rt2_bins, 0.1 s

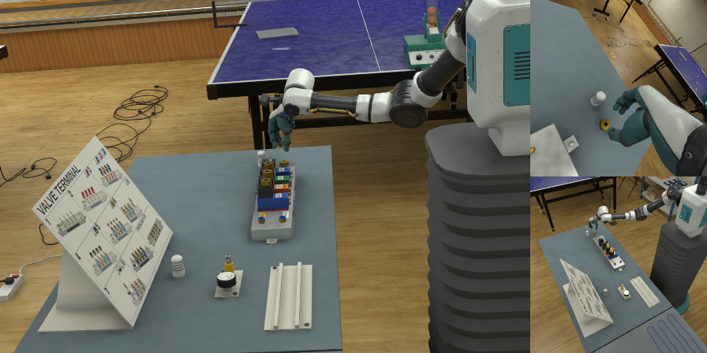R 502 -592 67, 1 1 -100, 50 -87 0, 34, tips 15 22 124, 24 71 125, 7 71 125, -10 40 66, -21 39 60. Base. Camera 370 1517 795, 8 -93 -36, -99 -6 -9

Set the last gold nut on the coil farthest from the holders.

0 128 128 125 128 127 128 164 128 128 128 128 128 128 128 128 128 128 128 128 128 128 128 128 128 128
